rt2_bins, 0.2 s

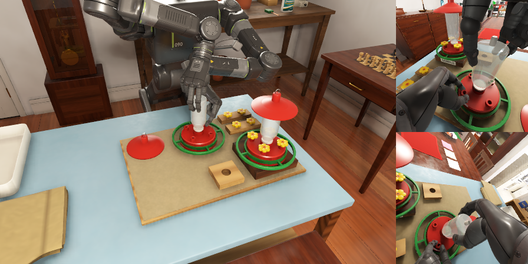R 478 -130 961, 1 0 -100, 68 -73 1, 44, tips 15 16 124, 24 75 125, 6 76 125, -10 42 56, -22 42 51. L 444 -94 856, 35 -47 -81, -81 -59 -1, 3, tips 16 -34 124, 16 -60 126, 7 -45 62, -10 -43 56, -22 -42 51. Base. Camera 1129 -450 1405, -71 35 -61, 43 90 1

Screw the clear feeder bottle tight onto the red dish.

0 128 128 128 128 128 48 176 128 128 128 128 128 128 128 128 128 128 128 128 128 128 128 128 128 128 128 128 128 255 128 128 128 128 128 128 128 128 128 128 128 128 128 128 128 128 128 128
